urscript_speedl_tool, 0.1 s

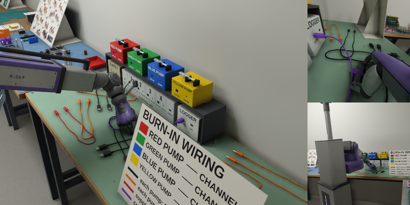R -64 735 1017, 47 88 5, 9 0 -100, 0, tips 20 34 104, 19 60 103, 7 32 76, -8 28 69, -16 30 60. Base. Camera 1530, 0 51 86, 100 1 0

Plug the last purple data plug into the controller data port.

speedl(in_tool([-0.028, -0.002, -0.048, 0.00, 0.00, 0.00]), a=5)
rq_move(255)
set_thumb([0.010, 0.035, -0.025])
set_index([0.010, -0.030, -0.025])
set_middle([0.000, 0.000, 0.000])
set_ring([0.001, 0.002, -0.010])
set_little([-0.006, 0.009, -0.015])
set_base([0.000, 0.000, 0.00])
